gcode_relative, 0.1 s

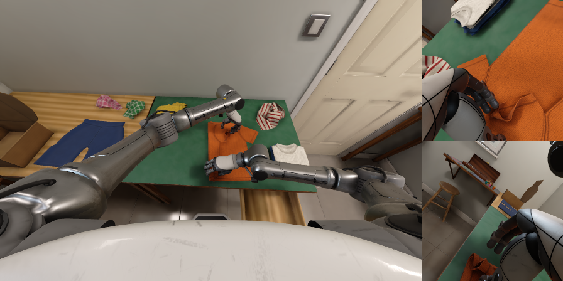R 372 -17 841, 0 35 -94, -1 94 35, 43, tips 14 21 134, 24 81 135, 7 80 135, -11 81 131. L 641 -95 847, 8 35 -93, 18 92 35, 43, tips 14 -21 134, 25 -80 136, 6 -81 135, -11 -81 131. Base. Head 0 56. Camera 127 -2 1498, 56 0 -83, 0 -100 0

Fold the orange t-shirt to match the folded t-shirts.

T1 G91 G1 X0.1 Y-0.5 Z0.9 A0.0 B0.0 C0.0 S43.7
T2 G91 G1 X0.0 Y0.0 Z0.0 A0.0 B0.0 C0.0 S43.2
